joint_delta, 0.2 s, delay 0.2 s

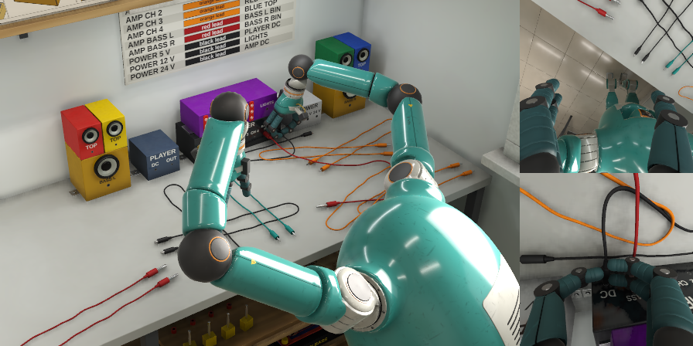R joints 88 99 -48 83 100 -84 -52, 561 -498 26, 23 5 -97, 45 88 15, 4, tips 0 -12 130, 12 9 131, -12 10 131. L joints 157 74 -73 105 -46 113 -14, 372 167 258, 0 0 -100, 0 -100 0, 126, tips 0 75 145, 12 -74 147, -12 -74 147. Torso joints 322. Base. Camera -244 1319 1231, 36 -75 -56, -90 -44 2

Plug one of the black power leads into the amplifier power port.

R504493501488493499494496t500514490i500489493m500487492 L499499500499499500499500 B500500500
